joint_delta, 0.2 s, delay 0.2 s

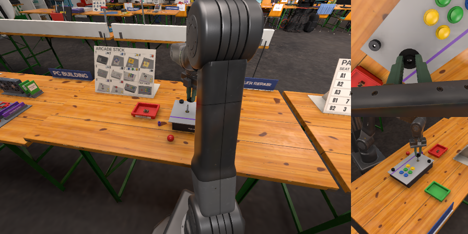R joints -37 28 76 0 76 60, 497 245 143, -1 0 -100, -40 -92 0, 21. Torso joints 380. Base. Camera -93 39 569, 67 33 -67, 45 -90 0

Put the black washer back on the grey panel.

R501508507498480499491 B500500500
